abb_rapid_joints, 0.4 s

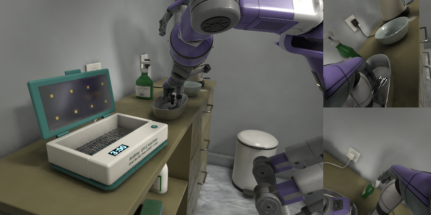R joints 145 23 -81 105 74 -96 80, 528 4 1001, 0 0 -100, 100 0 0, 96, tips 15 -12 123, 21 106 124, 4 106 125, -13 107 122. L joints -46 140 58 114 55 -33 48, 511 53 726, 0 0 -100, -69 72 0, 19, tips 17 -23 107, 17 -69 108, 6 -44 74, -10 -40 66. Torso joints 264. Camera 280 866 991, 31 -90 -30, -94 -34 2
T_ROB_R: MoveAbsJ [144.8,23.1,-80.6,105.4,74.0,-96.3,80.1], vmax, fine, tool0;
T_ROB_R: g_MoveTo 96.0;
T_ROB_R: Set_thumb [14.9,-12.0,123.1];
T_ROB_R: Set_index [21.1,105.6,124.2];
T_ROB_R: Set_middle [3.9,106.3,125.3];
T_ROB_R: Set_ring [-12.6,106.7,121.6];
T_ROB_L: MoveAbsJ [-45.7,139.7,58.3,113.9,55.1,-33.1,47.9], vmax, fine, tool0;
T_ROB_L: g_MoveTo 18.5;
T_ROB_L: Set_thumb [16.7,-22.9,106.7];
T_ROB_L: Set_index [17.0,-69.1,107.7];
T_ROB_L: Set_middle [6.3,-43.7,74.3];
T_ROB_L: Set_ring [-10.0,-40.1,66.3];
Set_torso [264.3];

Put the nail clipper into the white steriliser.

T_ROB_L: MoveAbsJ [-46.8,140.0,58.4,113.3,53.5,-32.9,48.7], vmax, fine, tool0;
T_ROB_L: g_MoveTo 17.4;
T_ROB_L: Set_thumb [16.6,-23.7,106.0];
T_ROB_L: Set_index [17.0,-66.6,107.4];
T_ROB_L: Set_middle [6.3,-43.7,73.8];
T_ROB_L: Set_ring [-10.0,-40.1,65.8];
